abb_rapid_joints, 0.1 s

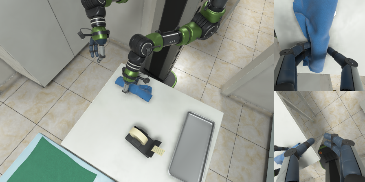R joints -10 -10 122 32 -73 114, 478 -99 101, 34 0 -94, -32 -94 -12, 24, tips 0 -21 146, 12 20 147, -12 20 146. L joints -23 -6 107 -21 -67 -147, 465 99 17, 0 0 -100, 99 14 0, 39, tips 0 28 145, 12 -28 146, -12 -28 146. Torso joints 707. Base. Camera 749 303 669, -39 -23 -89, -61 79 7
T_ROB_R: MoveAbsJ [-10.4,-10.3,121.6,32.4,-72.5,114.5], vmax, fine, tool0;
T_ROB_R: g_MoveTo 24.1;
T_ROB_R: Set_thumb [0.0,-21.4,145.6];
T_ROB_R: Set_index [11.5,19.7,146.6];
T_ROB_R: Set_middle [-11.5,20.0,146.4];
T_ROB_L: MoveAbsJ [-22.8,-6.1,107.0,-21.1,-66.7,-146.6], vmax, fine, tool0;
T_ROB_L: g_MoveTo 38.8;
T_ROB_L: Set_thumb [0.0,28.1,145.4];
T_ROB_L: Set_index [11.5,-27.9,146.2];
T_ROB_L: Set_middle [-11.5,-27.7,146.3];
Set_torso [707.4];
Set_base [0.0,0.0,0.0];

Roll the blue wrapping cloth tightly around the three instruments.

T_ROB_R: Set_thumb [0.0,-21.0,145.7];
T_ROB_R: Set_index [11.5,19.5,146.5];
T_ROB_R: Set_middle [-11.5,19.8,146.5];
T_ROB_L: MoveAbsJ [-23.6,-7.4,108.0,-21.6,-66.7,-145.7], vmax, fine, tool0;
T_ROB_L: g_MoveTo 24.1;
T_ROB_L: Set_thumb [0.0,19.9,143.7];
T_ROB_L: Set_index [11.5,-21.6,145.4];
T_ROB_L: Set_middle [-11.5,-22.1,145.4];
Set_base [0.0,0.1,0.0];
